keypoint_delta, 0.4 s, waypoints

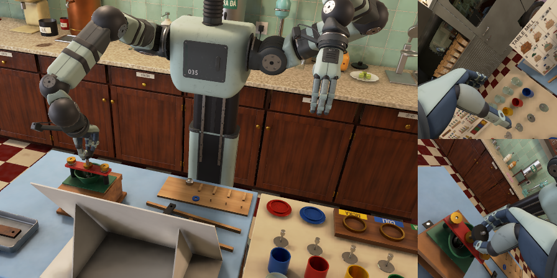R -319 582 884, 0 100 1, 18 -1 98, 29, tips 12 19 104, 20 61 105, 5 60 105, -8 36 47. L 262 331 761, 0 100 0, 25 0 97, 81, tips 13 10 103, 18 -89 104, 3 -89 105, -11 -90 102. Base. Camera 776, 3 51 86, 100 -6 0

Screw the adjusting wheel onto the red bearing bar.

R500510500501501516498501487t501515496i499491498m499492498r500499500 L499500500501500500501500500 B499499500
